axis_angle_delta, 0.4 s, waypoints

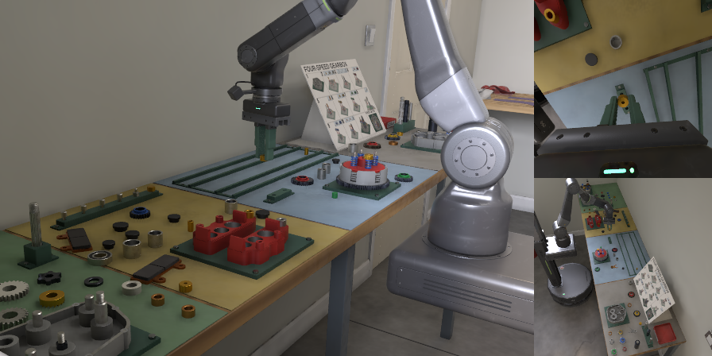R 529 -1 966, 0 1 -100, 97 -23 -1, 19. Base. Camera -184 1099 1283, 52 -81 -27, -84 -55 3

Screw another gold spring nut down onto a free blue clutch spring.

position: -6.0 -11.1 0.7; rotation: -0.02 -0.01 1.00 25.4; gripper: 0.0
base: 0.0 0.0 0.0
